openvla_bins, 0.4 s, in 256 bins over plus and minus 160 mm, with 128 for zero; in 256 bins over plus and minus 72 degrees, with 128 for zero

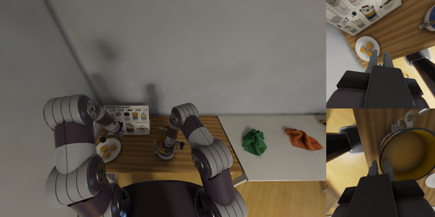R 29 322 815, -9 73 68, -7 -68 73, 20. L -299 170 748, -8 48 87, 78 58 -25, 20. Base. Camera 956, 0 -72 -70

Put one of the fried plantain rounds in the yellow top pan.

130 98 99 129 134 122 54 91 147 164 125 124 124 101 128 128 128
